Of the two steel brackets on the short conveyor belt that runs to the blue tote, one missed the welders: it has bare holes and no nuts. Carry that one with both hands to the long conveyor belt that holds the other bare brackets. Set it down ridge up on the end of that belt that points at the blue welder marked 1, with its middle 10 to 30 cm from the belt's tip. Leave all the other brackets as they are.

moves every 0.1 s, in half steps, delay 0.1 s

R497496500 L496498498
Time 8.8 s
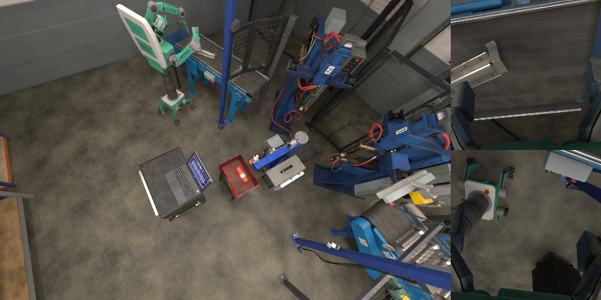C566 R441861750500600500580500441116e444789667 L393868845500600500420500559116e317789812

R497500508502494499500e513508512 L499498498500504500500
R497504524502486499500e528518523 L503502500498510501500
R498510544503474497500e542530543 L508506503497520503500
R499514567503462497500e545532561 L512512505495528504500
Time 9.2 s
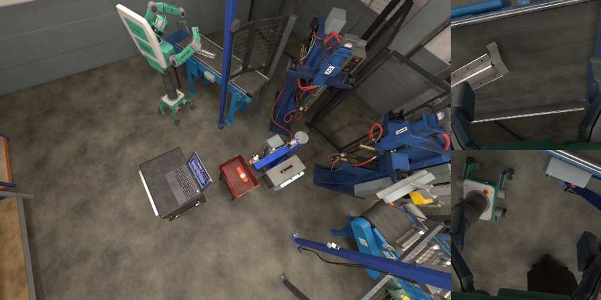C566 R441862755501600501586500449116e449792672 L394869845499600499424500565116e319791813

R500518582506452498500e534524576 L517514504495534504500
R499522594509444498500e524518583 L517514504494540505500
R499522596509442498500e520518584 L517514501495542507500
R497522598510442499500e511516586 L518516503497542505500
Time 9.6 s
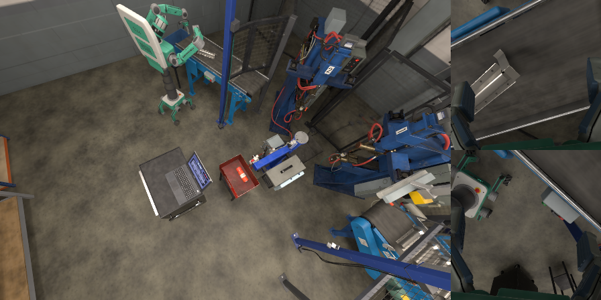C566 R442867774501600505599500486116e454796689 L398872847494600496445500584116e324798818

R499522599511440501500 L520516501497544505500
R499522599511440501500 L518516503495544507500
R500524598511440501500 L518516503498542507500
R500524598510442502500 L518516503498542507500
